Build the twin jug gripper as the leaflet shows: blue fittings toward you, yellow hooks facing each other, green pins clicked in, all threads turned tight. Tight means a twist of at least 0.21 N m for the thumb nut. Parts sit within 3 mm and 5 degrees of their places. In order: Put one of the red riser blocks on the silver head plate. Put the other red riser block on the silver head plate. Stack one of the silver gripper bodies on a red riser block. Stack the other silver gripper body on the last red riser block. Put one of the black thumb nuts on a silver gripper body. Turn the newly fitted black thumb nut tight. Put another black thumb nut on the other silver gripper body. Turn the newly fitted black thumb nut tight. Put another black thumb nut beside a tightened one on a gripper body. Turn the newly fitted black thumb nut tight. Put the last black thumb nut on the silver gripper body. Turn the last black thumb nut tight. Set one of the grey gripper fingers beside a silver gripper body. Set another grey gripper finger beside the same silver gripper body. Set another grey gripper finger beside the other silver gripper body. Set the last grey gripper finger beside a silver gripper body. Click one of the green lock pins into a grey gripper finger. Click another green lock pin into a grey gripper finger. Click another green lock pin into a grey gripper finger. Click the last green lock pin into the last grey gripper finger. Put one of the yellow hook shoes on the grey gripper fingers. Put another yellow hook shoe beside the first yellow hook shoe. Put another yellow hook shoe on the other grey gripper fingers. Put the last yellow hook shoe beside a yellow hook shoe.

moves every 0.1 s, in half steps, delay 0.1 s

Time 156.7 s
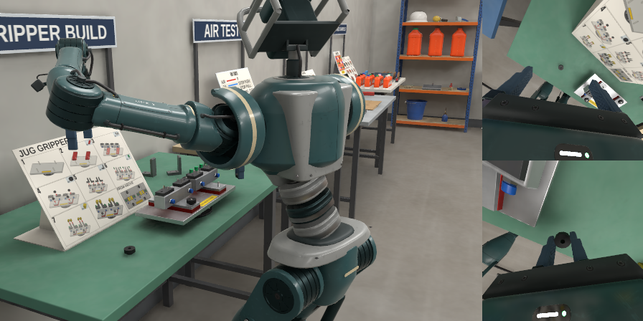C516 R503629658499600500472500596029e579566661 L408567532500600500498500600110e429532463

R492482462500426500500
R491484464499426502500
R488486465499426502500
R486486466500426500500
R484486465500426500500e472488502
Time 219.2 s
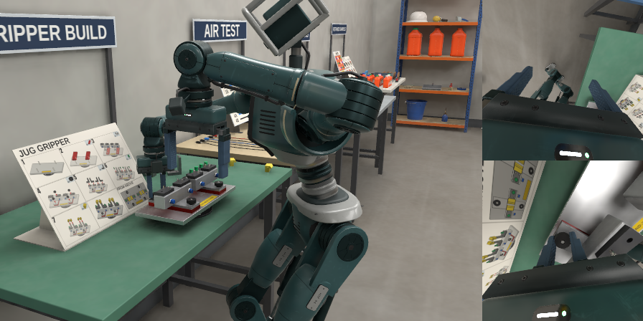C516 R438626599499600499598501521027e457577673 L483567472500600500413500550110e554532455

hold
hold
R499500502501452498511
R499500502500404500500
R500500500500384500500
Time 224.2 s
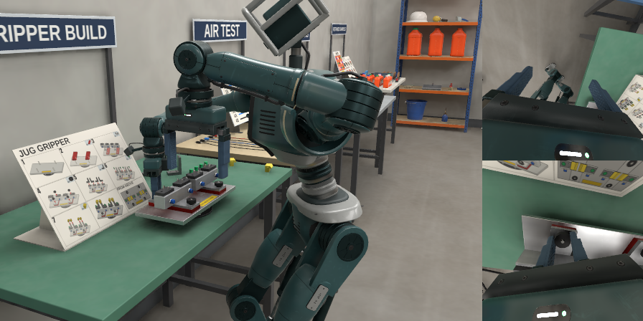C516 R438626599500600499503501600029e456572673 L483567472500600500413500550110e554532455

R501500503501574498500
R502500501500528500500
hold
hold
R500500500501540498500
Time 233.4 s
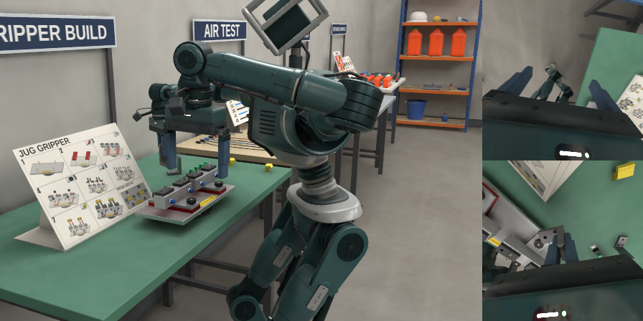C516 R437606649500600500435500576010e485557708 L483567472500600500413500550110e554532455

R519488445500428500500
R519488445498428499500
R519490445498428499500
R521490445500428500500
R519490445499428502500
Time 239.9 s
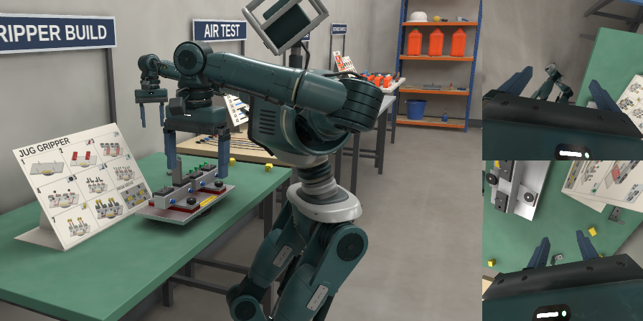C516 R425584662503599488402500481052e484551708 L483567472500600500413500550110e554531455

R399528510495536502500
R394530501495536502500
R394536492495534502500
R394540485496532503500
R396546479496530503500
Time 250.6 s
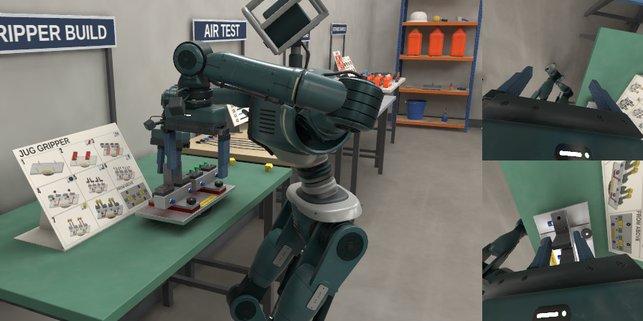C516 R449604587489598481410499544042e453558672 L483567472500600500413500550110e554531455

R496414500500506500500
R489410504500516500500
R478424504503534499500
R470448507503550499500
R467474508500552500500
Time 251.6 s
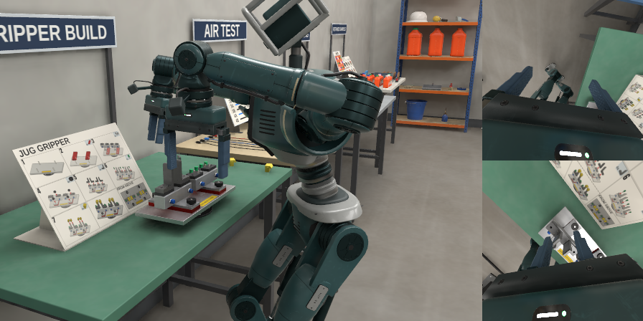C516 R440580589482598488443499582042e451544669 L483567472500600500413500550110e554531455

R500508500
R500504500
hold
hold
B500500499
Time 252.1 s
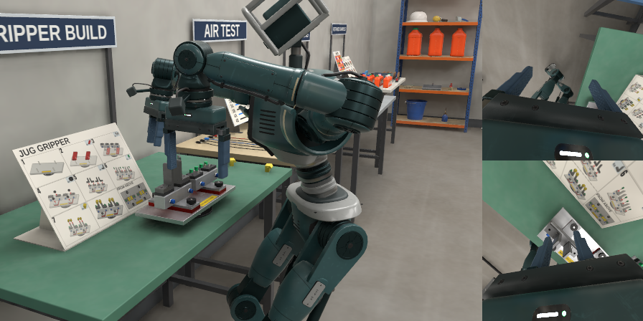C516 R440581589481598490446498584042e451545669 L483567472500600500413500550110e554531455

B501502493
B501505483
B502509470
B504512457
B506514446
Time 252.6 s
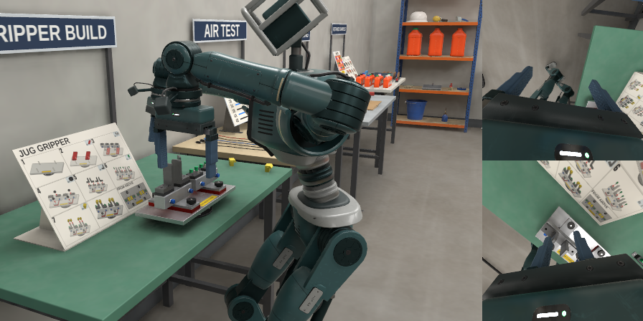C516 R440581594480598491452498587042e455545671 L476567474500600500417500555110e548531453

B506516438
B506519431
B507520426
R501500498 B508521423
B508521422
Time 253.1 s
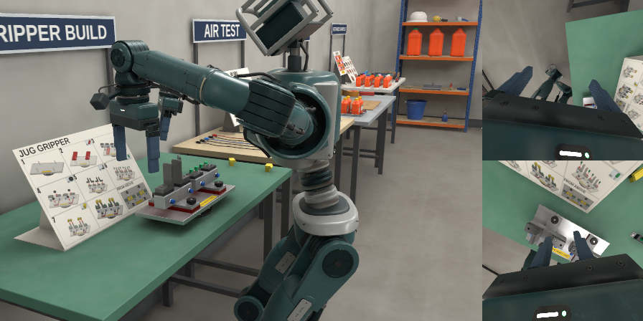C516 R443581611479598496475498597042e476545682 L449567485500600500433500574110e515531448

B508521423
B507519427
B506518433
B506516441
B505513450
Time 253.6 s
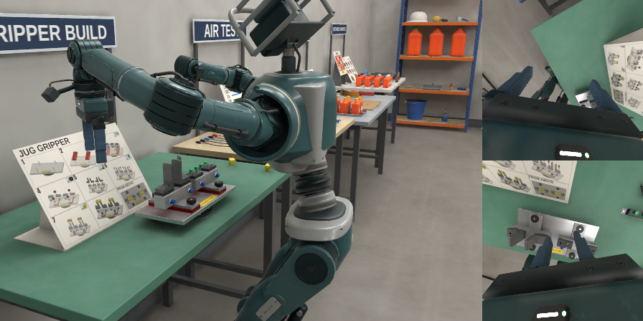C516 R450582626478598501499498600042e503545687 L425567503500600500453500588110e476531452

B504510462
B502507474
B501504486
hold
hold
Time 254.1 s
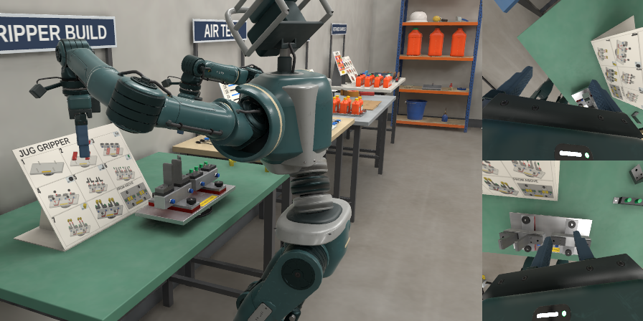C516 R456582633479598504512498599042e515545687 L414567515500600500465500594110e458531457

R499500502500500500490
R498502513500506500500
R496504527499512497500
R492512547500520496500
R488518563498528495500
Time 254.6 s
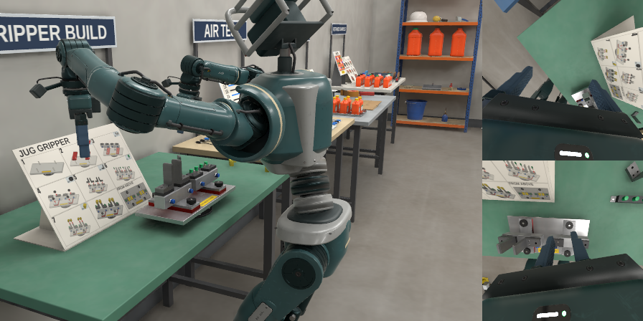C516 R455582637480598505518499598032e516545688 L415567515500600500465500594110e458531457

R487520576498532495500
R486522582498534495500
R485526584498536495500
R485528584498538495500
R486526582497536496500
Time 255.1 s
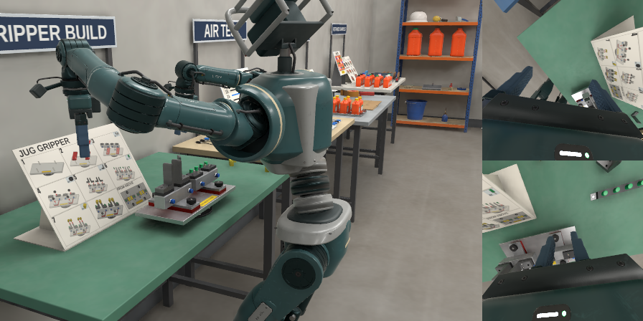C516 R452588656487599508544499590032e522548691 L415567515500600500465500594110e458531457

R486528582497536496500
R486530582496536496500
R483530583496536496500
R484532581496536496500
R484532581496536498500
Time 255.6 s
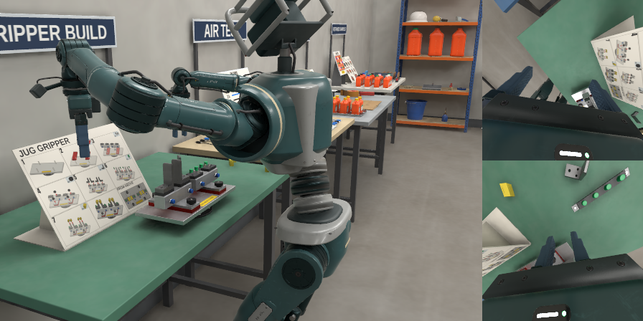C516 R448595679494600507571499570032e524552692 L415567515500600500465500594110e458531457

R484534581496536498500
R484538581495536497500
R483542579495536497500
R484542577496534498500
R486544569496530498500
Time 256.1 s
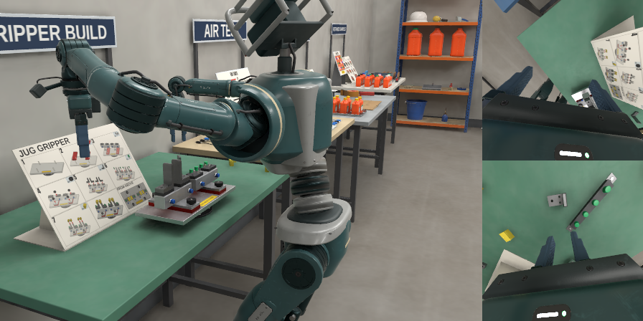C516 R444606702499600503592500540032e520555690 L414567515500600500465500594110e458531457

R486542560496526500500
R489540544497520501500
R492536530499514502500
R495526515
R495518506500502500500
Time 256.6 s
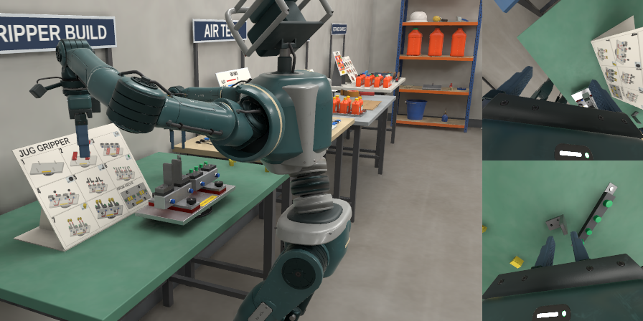C516 R442617715500600500598500521032e511559685 L415567515500600500465500594110e458531457

hold
hold
R500500500
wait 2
R502502501500496500500
R504504502500490500500
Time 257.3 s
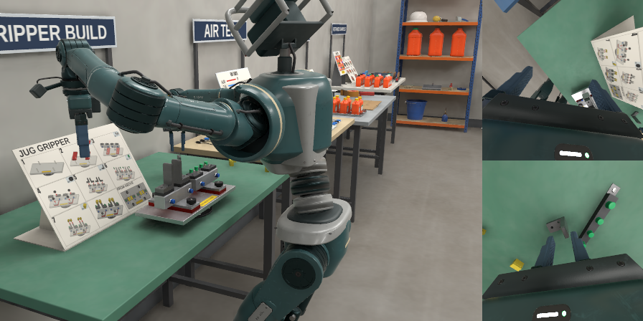C516 R441618716500600500598500521032e510560684 L414567515500600500465500594110e458531457

R505508503500484500500
R505514503502482501500
R504530502502486501500
R504546502500492500500
R502552501
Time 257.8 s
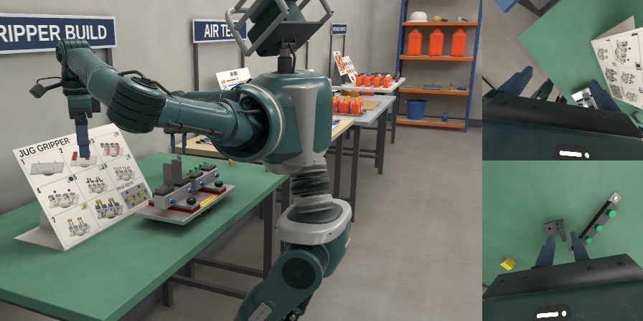C516 R442622716500600501594500533032e511562685 L415567515500600500465500594110e458531457

R500546500
R500538500
R500530500
R498520499
R498510499
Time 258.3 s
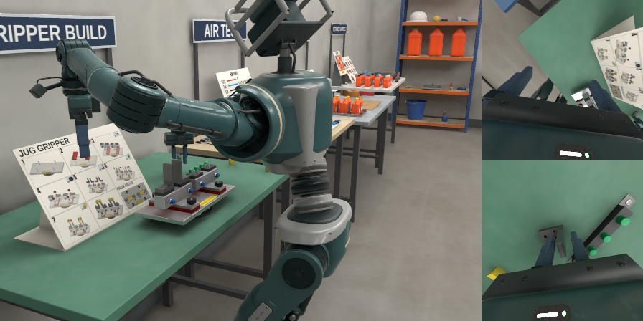C516 R443633716500600500594500534032e509567682 L415567515500600500465500594110e458531457

R500504500
hold
R502500501500500500468
R500500500
hold
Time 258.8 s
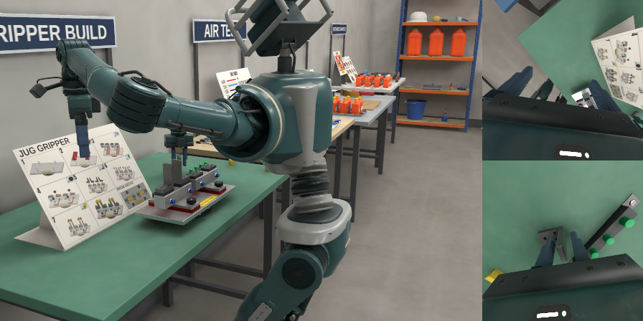C516 R442635716500600500594500534031e509567682 L414567515500600500465500594110e458531457

hold
hold
hold
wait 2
R500482500
R502462496
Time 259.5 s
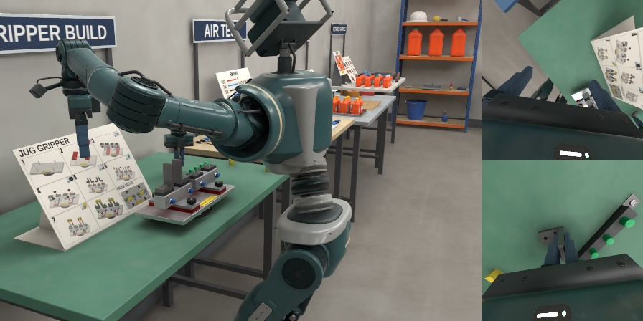C516 R442635716500600500594500534010e508567682 L414567515500600500465500594110e458531457

R505434485500496500500
R511416470500490500500
R519412449500486500500
R526420430498480499500
R531432415498476499500e552470526
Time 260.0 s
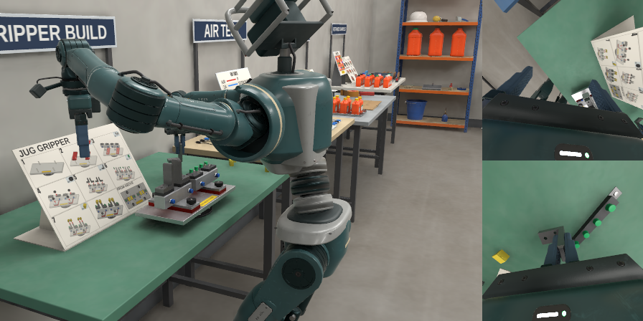C516 R444618710500600501592500540010e517560688 L414567515500600500465500594110e458531457

R534442405498474499500
R537454400498472499500
R536462397498472499500
R537470395498472499500
R538476394498470499500
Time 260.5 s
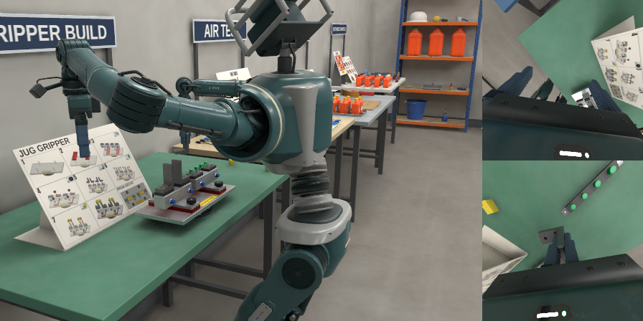C516 R453604685499600501580500560010e528555693 L415567515500600500465500594110e458531457

R539482392499470497500
R539486392499470497500
R539490392498470499500
R537494395498472499500
R532498404498474499500
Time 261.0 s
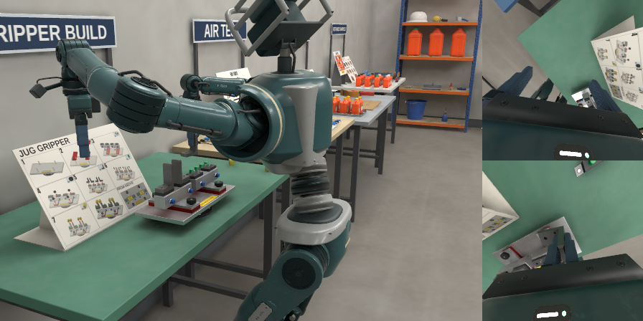C516 R463599657500600501561500579010e529554694 L414567515500600500465500594110e458531457

R530502414498476499500
R523506431498480499500e472496488
R517508448498486499500
R512508468500492500500
R507510481500496500500
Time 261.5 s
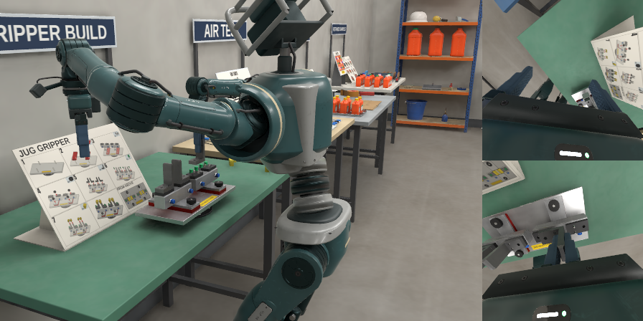C516 R470600637500600500544500590010e522554691 L414567515500600500465500594110e458531457

hold
hold
R500500500
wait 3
R496500487500498500500
R490504475
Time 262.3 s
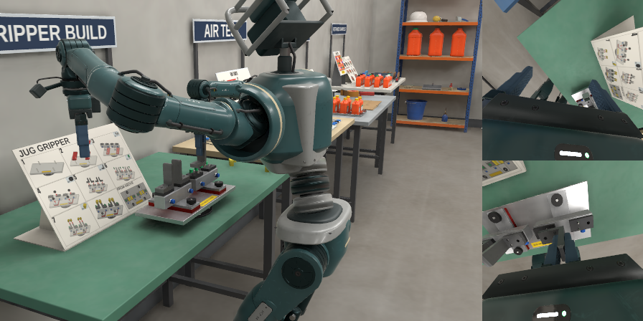C516 R471602634500600500543500590010e521555690 L414567515500600500465500594110e458531457

R488508474500498500500
R492512480500498500500
R496512489
R498510495
R500512500
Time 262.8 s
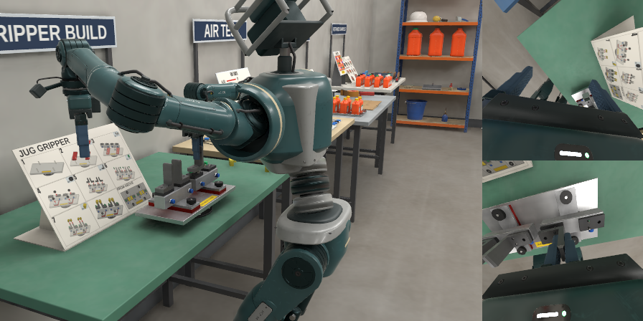C516 R469604629500600500541500591010e515556688 L414567515500600500465500594110e458531457

R500514500
R502514501
R500510500
R501506498
R501504498
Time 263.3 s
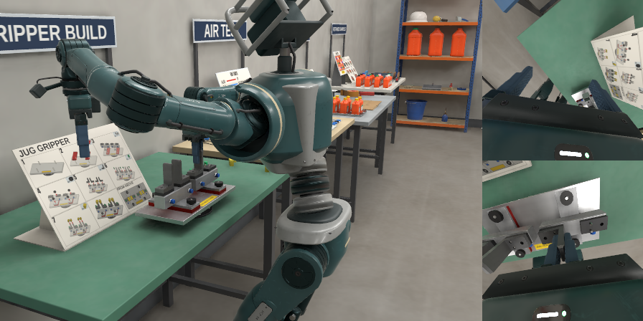C516 R468607629500600500541500591010e515557688 L415567515500600500465500594110e458531457

hold
hold
R501504498498500499512
hold
R500504500
hold
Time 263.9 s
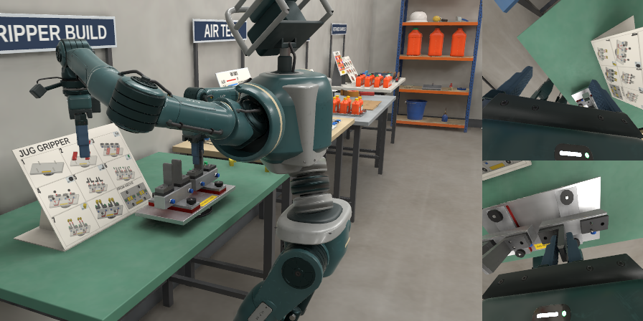C516 R468607629500600500541500591021e515558688 L415567515500600500465500594110e458531457

hold
hold
R500482500
R500460500
R500434500
R500414500
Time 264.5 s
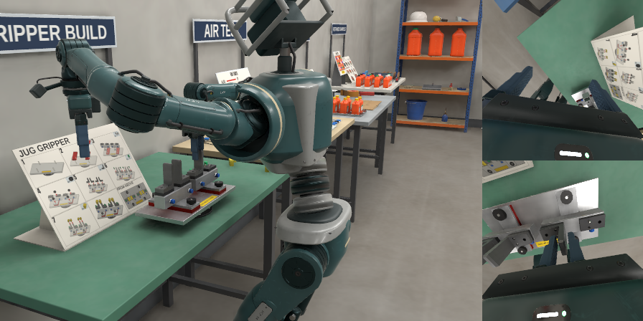C516 R469602629500600500541500591022e515556688 L415567515500600500465500594110e458531457

R497404501501502498500
R492412503501508498500e491440491
R479454507500520500500e498448495
R464496513500530500500
R462518514500532500500
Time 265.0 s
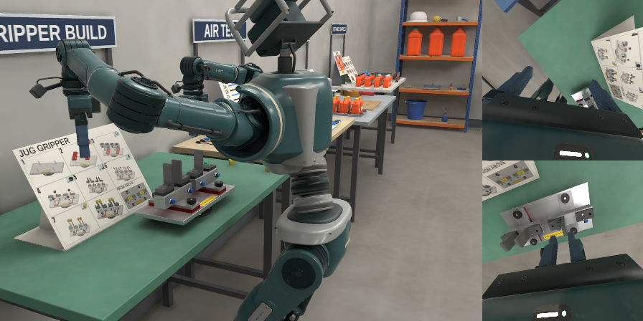C516 R466583629500600500548500588022e514543686 L415567515500600500465500594110e458531457

R467524512500530500500
R473524509500524500500
R479520507500518500500
R486516506502512501500
R492514503500508500500
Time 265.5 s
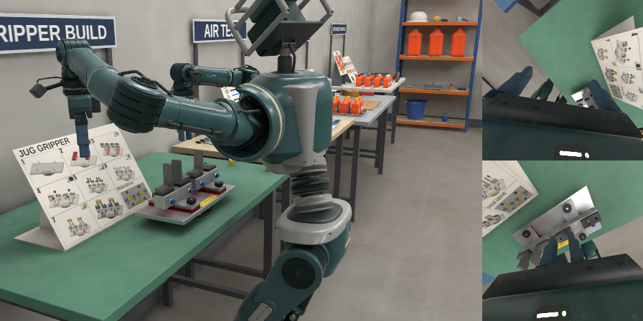C516 R458589633500600500569500573022e511545685 L414567515500600500465500594110e458531457

R497508501
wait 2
R500500500
B501500499
B509499500
B522497501
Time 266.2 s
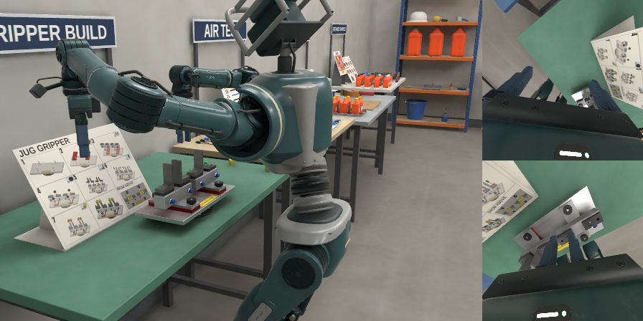C516 R457590633500600500570500571022e511546685 L414567515500600500465500594110e458531457

B531496501
B528496501
B515498500
hold
hold
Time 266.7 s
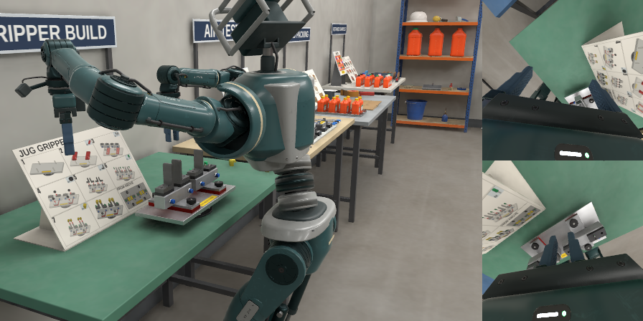C516 R446591640501600499570500571022e501546691 L404568522500600500465500594110e448531463

hold
hold
hold
hold
R496502503498508495518
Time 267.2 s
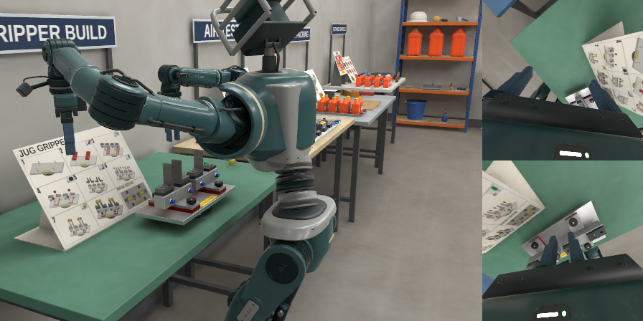C516 R447590639500600500570500571022e501546691 L405567521500600500465500594110e449531463

R491504504494518486500
R483508507489532477500
R478514509483542471500
R472518511479548467500
R470520512475552465500
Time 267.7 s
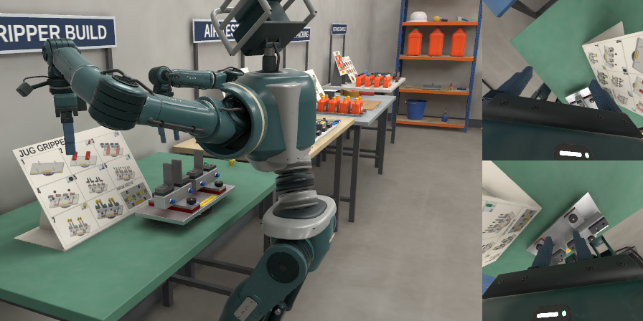C516 R445591640512599493581495558040e498548689 L405567521500600500465500594110e449531463

R468520511471554468500
R465520507470556471500
R462520508467556472500
R460522509463554475500
R459522511462554479500
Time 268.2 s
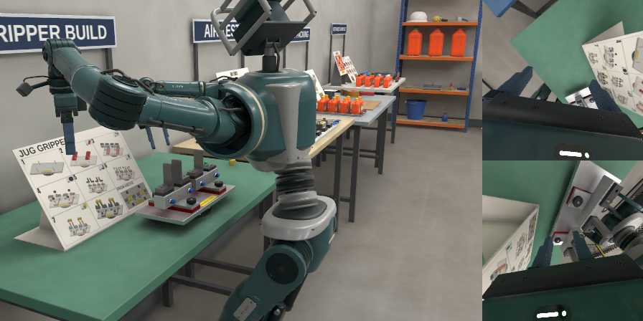C516 R435597643527584453596476513040e494556686 L405567521500600500465500594110e449531463

R457522510462556483500
R456524512461556485500
R455526513461552489500
R460528513465546494500
R465528512469542496500
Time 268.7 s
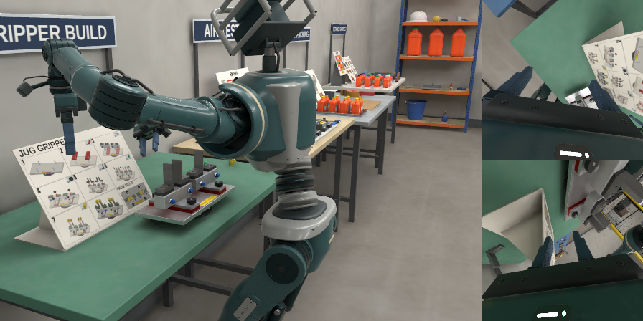C516 R424604646506557418588459478040e496568686 L405567521500600500465500594110e449531463

R472528511475534496500
R478528509480524499500
R487524504488514501500
R493518501495508502500
hold
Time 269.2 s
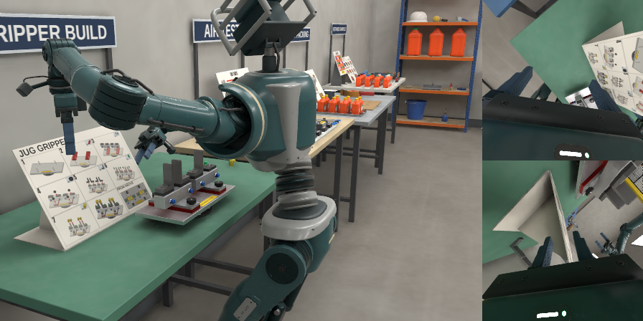C516 R417611648483538409579450465040e500578685 L405567521500600500465500594110e449531463

R500502500
hold
hold
hold
R499506488
R497510474
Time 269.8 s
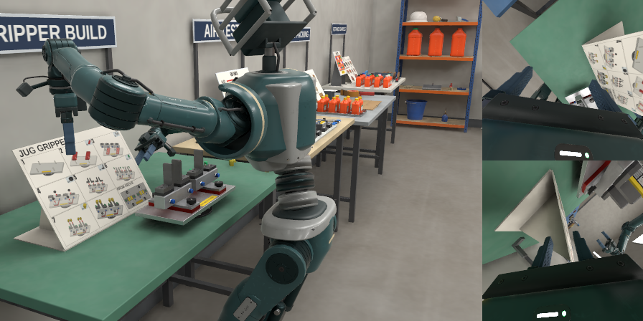C516 R417612648482537409579451464040e501578685 L405567521500600500465500594110e449531463

R496516458501498498500
R496520451
R496520453
R496516462
R497510474
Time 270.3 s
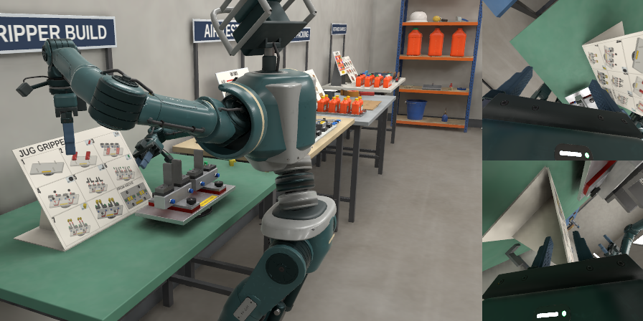C516 R416617637483538409579450464040e500581683 L405567521500600500465500594110e449531463

R499506484
hold
hold
R500500500500500500460
hold
hold
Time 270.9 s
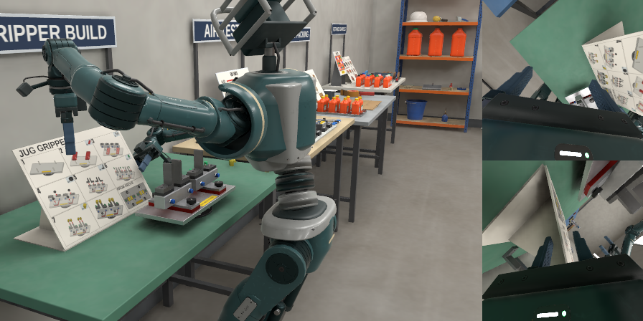C516 R416618634483538409579451464040e500582683 L405567521500600500465500594110e449531463

hold
hold
hold
hold
hold
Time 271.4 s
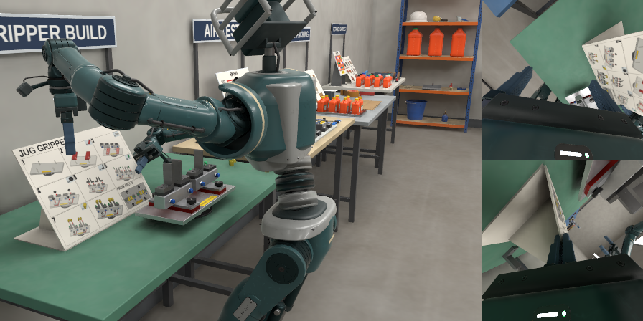C516 R416618634482538409579451464003e500582683 L405567521500600500465500594110e449531463

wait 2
R504498488
R506496479
R507496468
R507498468498500499500
R506500474
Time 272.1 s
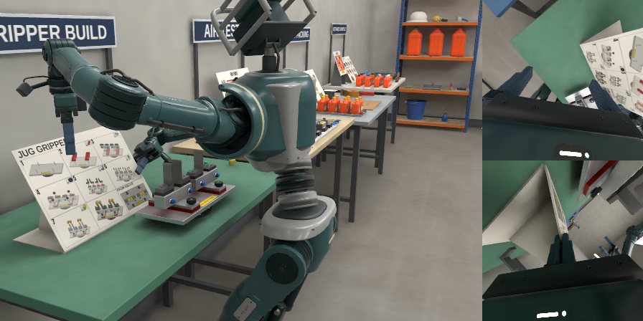C516 R417618630482539410579451463003e501583684 L405567521500600500465500594110e449531463

R503500486
hold
hold
hold
R501500498500500500527
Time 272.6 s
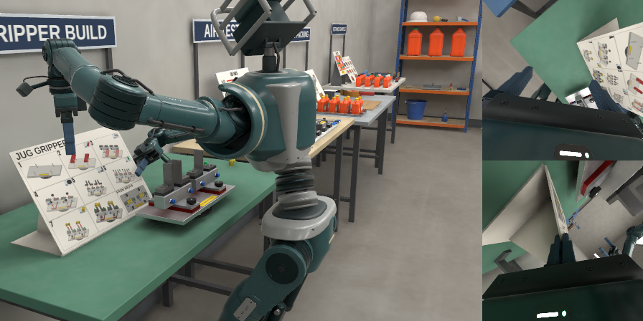C516 R417618627482538409579451463003e501583684 L405567521500600500465500594110e449531463

hold
R502500501
hold
hold
hold
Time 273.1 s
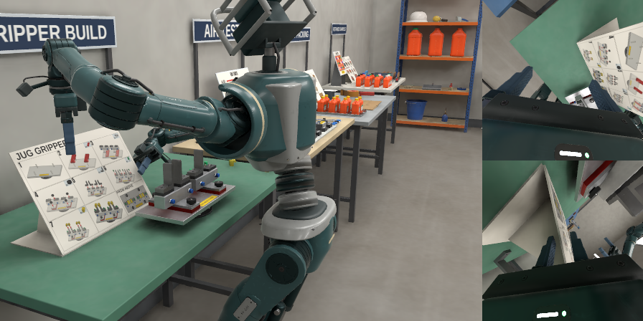C516 R417618626481538409579451463030e502583684 L405567521500600500465500594110e449531463

R501498507
R502492519
R505486534
R509482545
R511480546
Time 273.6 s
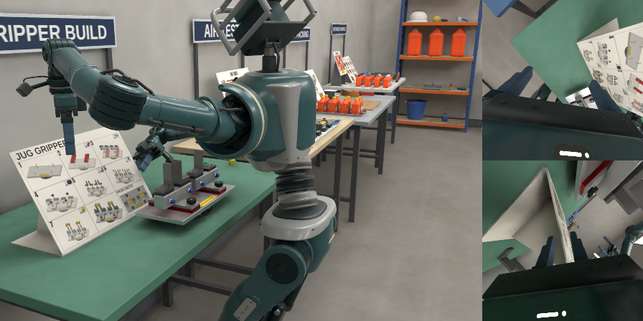C516 R418616632481538409579451463030e503582685 L405567521500600500465500594110e449531463

R509482540
R505488530
R502492519
R502496510
R502498505
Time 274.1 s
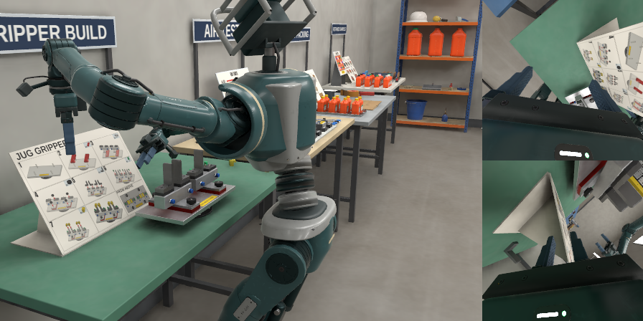C516 R420612640482538409579451463030e505580688 L405567521500600500465500594110e449531463

hold
hold
hold
R501486498504494500500
R505472498511486501500
R512464499524474501500
